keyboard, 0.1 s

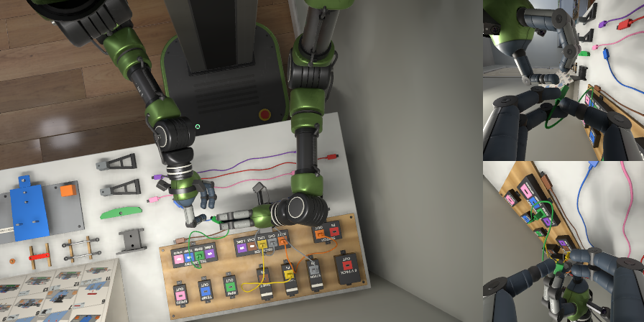R -82 1275 -34, 38 73 -57, 26 50 82, 19, tips 0 -19 129, 12 17 130, -12 17 130. L -53 1271 -58, -98 14 -14, 14 99 -3, 0, tips 0 4 127, 12 -12 133, -12 0 127. Base. Camera 1401, 0 100 8, 100 0 0

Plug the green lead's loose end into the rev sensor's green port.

R> d1 r1 w2 i3 e1 l2 x12 L> d2 f1 s10 k2 e2 l3
